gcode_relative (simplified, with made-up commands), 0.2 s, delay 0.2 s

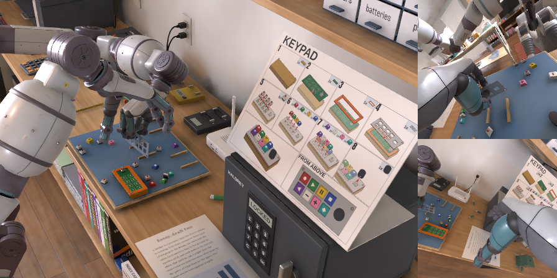R 498 -546 340, 0 0 -100, 100 0 0, 119, tips 21 -14 152, 30 130 154, 6 130 155. L 576 -223 83, -20 -17 -97, 87 42 -25, 0, tips 24 -48 133, 29 -64 136, 9 -56 79. Camera 243 -1536 1018, 34 75 -57, 92 -40 1

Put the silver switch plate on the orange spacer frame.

T2 G91 G1 X1.5 Y4.6 Z-4.2 A-0.7 B-0.3 C-2.8 S0.0
